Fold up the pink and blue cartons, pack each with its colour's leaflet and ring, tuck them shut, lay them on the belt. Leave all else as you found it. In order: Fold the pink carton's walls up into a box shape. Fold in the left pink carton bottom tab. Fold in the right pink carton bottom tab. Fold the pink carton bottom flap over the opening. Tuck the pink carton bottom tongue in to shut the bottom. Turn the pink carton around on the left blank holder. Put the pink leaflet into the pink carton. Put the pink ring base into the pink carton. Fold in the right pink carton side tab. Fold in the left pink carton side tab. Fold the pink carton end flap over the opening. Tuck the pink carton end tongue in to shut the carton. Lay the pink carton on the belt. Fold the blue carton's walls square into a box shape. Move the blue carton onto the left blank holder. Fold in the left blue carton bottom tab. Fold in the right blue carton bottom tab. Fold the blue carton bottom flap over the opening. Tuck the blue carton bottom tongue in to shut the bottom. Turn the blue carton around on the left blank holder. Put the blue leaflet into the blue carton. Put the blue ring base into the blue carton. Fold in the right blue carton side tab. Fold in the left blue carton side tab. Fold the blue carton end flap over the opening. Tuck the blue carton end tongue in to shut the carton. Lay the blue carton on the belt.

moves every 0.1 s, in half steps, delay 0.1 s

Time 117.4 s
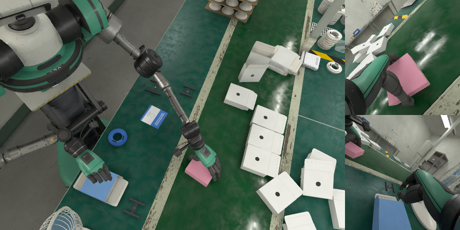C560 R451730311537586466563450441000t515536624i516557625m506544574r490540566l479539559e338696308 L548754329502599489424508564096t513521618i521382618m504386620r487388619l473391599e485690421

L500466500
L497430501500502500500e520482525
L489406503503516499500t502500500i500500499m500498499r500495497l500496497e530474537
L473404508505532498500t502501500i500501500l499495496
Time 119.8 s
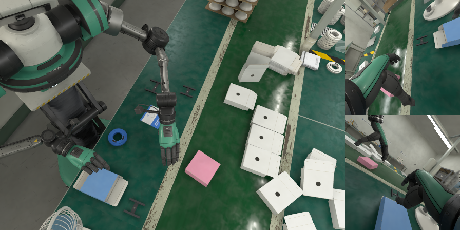C560 R445728321558577473570436468026t515519624i515575625m506544574r490540566l479539559e325688307 L505725341500600500487500599096t515523618i521384618m504383619r487383616l472388597e492684448

hold
hold
hold
B498496500
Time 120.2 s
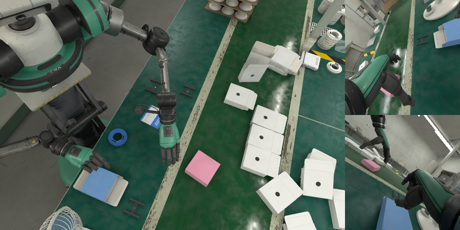C560 R445728322559576475570436469030t515516624i515577625m506544574r490540566l479539559e323686307 L505725341500600500487500599096t515523618i521384618m504383619r487383616l472388597e492684448

B495489500
B491481501
R494500499500500500500 L493496496500500500500 B488473501
B485466501
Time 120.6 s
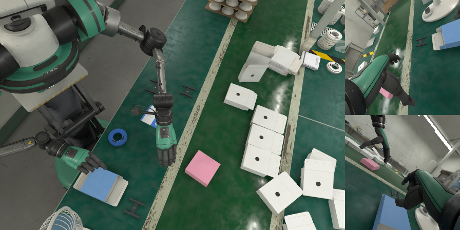C560 R440728320559577475570436470030t515516624i515577625m506544574r490540566l479539559e319686305 L500726339500600500487500599096t515523618i521384618m504383619r487383616l472388597e488684446

B482461501
R497498498 B480457501
B479454501
B479452501
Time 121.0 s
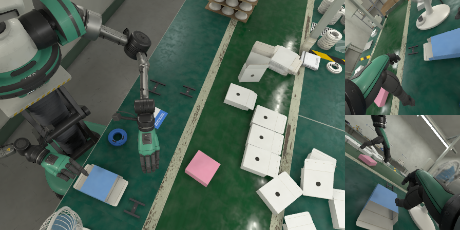C560 R423728313559577475571436470030t515516624i515577625m506544574r490540566l479539559e304686299 L483725332500600500487500599096t515523618i521384618m504383619r487383616l472388597e473684440

B479453501
L500500500 B480454501
B481457501
B483462501
